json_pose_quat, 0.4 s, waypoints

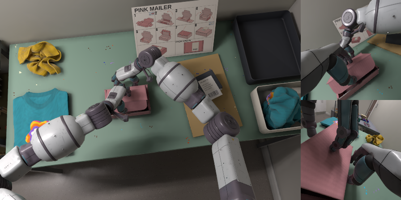R 787 100 824, -16 5 -98, 12 99 3, 52, tips 20 22 153, 29 94 155, 6 94 155. L 673 106 914, 0 -23 -97, -97 22 -5, 55, tips 20 -20 153, 30 -94 154, 6 -97 154. Base. Camera 297 35 2106, 30 -4 -95, -12 -99 0
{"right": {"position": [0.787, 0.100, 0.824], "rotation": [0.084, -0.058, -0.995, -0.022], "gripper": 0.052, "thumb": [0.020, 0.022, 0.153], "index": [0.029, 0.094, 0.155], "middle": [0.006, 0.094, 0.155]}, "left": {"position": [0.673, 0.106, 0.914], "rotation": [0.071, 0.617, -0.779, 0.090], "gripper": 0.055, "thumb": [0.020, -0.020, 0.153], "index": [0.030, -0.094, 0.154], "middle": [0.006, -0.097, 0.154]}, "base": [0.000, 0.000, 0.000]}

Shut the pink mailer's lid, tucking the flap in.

{"right": {"rotation": [0.084, -0.059, -0.994, -0.022], "gripper": 0.053, "thumb": [0.023, 0.021, 0.153], "middle": [0.006, 0.094, 0.154]}, "left": {"position": [0.672, 0.104, 0.905], "rotation": [0.016, 0.627, -0.765, 0.144], "gripper": 0.035, "thumb": [0.022, -0.025, 0.153], "index": [0.030, -0.091, 0.154], "middle": [0.006, -0.093, 0.154]}}
